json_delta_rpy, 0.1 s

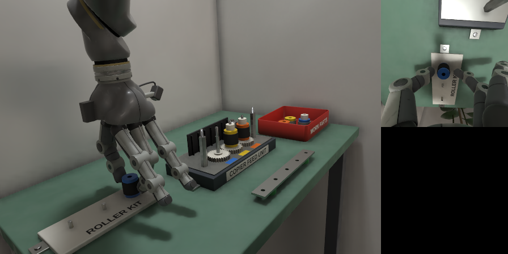R 640 150 45, -1 0 -100, -98 -21 1, 46, tips 0 -35 176, 30 119 162, 0 33 178, -30 124 157. Camera 180 319 276, 79 -54 -30, -58 -81 -9

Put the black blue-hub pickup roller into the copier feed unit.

{"arm": {"position": {"x": 0.3, "y": -0.3, "z": -0.9}}}
